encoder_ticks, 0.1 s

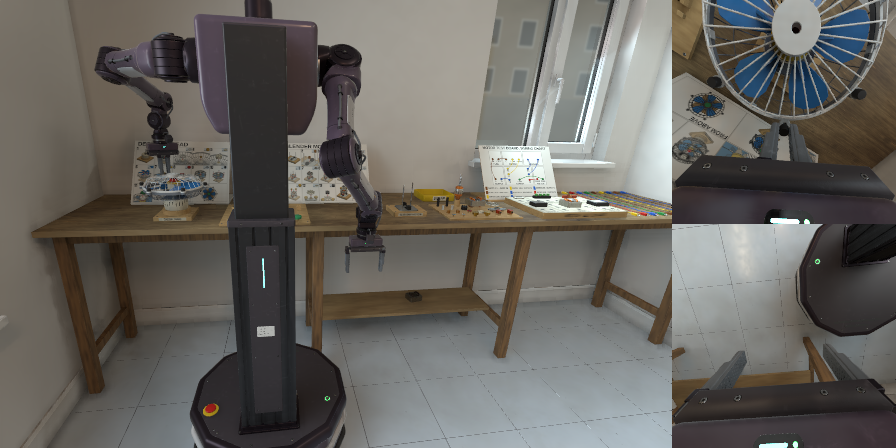R joints -45 -7 28 99 -24 -53 -5, 118 -336 642, 0 0 -100, 0 100 0, 110. L joints 91 52 -113 66 -70 9 135, 543 428 909, 0 0 -100, -50 87 0, 14. Torso joints 792. Base. Camera -990 -48 1184, 94 -15 -31, -15 -99 3
1540,1965,2364,3173,1770,1444,1990,110,3082,2640,762,2797,1257,2152,3588,14,792,0,0,2048

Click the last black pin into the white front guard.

1540,1965,2364,3173,1770,1444,1990,110,3073,2637,762,2790,1264,2152,3586,0,792,0,0,2048
